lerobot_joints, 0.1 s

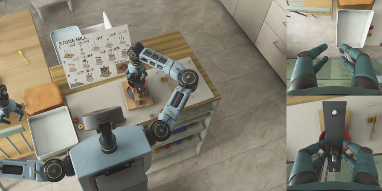R joints 116 58 -109 97 -76 91 -46, 486 -288 182, -1 0 -100, -12 -99 0, 34, tips 18 -25 130, 19 26 131, -19 26 131, -19 -25 130. L joints 122 73 -91 103 -73 116 -56, 403 359 300, 0 -1 -100, 0 -100 1, 31, tips 19 23 131, 19 -24 131, -19 -24 131, -19 24 131. Torso joints 716. Base. Camera -532 93 1649, 51 -21 -83, -38 -93 1
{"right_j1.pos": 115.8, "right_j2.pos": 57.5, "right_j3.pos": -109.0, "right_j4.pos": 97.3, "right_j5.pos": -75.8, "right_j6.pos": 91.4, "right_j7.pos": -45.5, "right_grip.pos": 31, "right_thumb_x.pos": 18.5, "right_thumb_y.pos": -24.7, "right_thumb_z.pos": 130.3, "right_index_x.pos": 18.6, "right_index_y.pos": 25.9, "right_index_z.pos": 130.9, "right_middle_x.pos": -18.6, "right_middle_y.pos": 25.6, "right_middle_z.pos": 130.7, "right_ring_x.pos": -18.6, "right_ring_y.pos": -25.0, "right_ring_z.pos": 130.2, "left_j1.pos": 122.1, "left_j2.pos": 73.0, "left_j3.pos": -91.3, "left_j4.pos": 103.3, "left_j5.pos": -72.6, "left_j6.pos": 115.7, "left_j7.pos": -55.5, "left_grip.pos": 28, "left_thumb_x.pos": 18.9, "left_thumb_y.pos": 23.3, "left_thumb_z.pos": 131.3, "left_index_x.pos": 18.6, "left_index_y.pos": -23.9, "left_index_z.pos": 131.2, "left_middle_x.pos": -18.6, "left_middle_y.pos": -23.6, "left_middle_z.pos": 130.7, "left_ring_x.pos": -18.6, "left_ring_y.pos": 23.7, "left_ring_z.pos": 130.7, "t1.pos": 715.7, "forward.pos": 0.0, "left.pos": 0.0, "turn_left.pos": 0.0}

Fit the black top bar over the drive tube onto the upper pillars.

{"right_j1.pos": 115.8, "right_j2.pos": 57.5, "right_j3.pos": -109.0, "right_j4.pos": 96.9, "right_j5.pos": -75.7, "right_j6.pos": 91.6, "right_j7.pos": -45.9, "right_grip.pos": 18, "right_thumb_x.pos": 18.5, "right_thumb_y.pos": -13.7, "right_thumb_z.pos": 127.4, "right_index_x.pos": 18.6, "right_index_y.pos": 7.3, "right_index_z.pos": 125.2, "right_middle_x.pos": -18.6, "right_middle_y.pos": 7.0, "right_middle_z.pos": 124.7, "right_ring_x.pos": -18.6, "right_ring_y.pos": -6.5, "right_ring_z.pos": 123.9, "left_j1.pos": 122.1, "left_j2.pos": 73.0, "left_j3.pos": -91.3, "left_j4.pos": 103.4, "left_j5.pos": -72.6, "left_j6.pos": 115.7, "left_j7.pos": -55.5, "left_grip.pos": 28, "left_thumb_x.pos": 18.9, "left_thumb_y.pos": 23.5, "left_thumb_z.pos": 131.3, "left_index_x.pos": 18.6, "left_index_y.pos": -24.3, "left_index_z.pos": 131.3, "left_middle_x.pos": -18.6, "left_middle_y.pos": -23.9, "left_middle_z.pos": 130.8, "left_ring_x.pos": -18.6, "left_ring_y.pos": 24.1, "left_ring_z.pos": 130.8, "t1.pos": 715.7, "forward.pos": 0.0, "left.pos": -0.2, "turn_left.pos": 0.0}
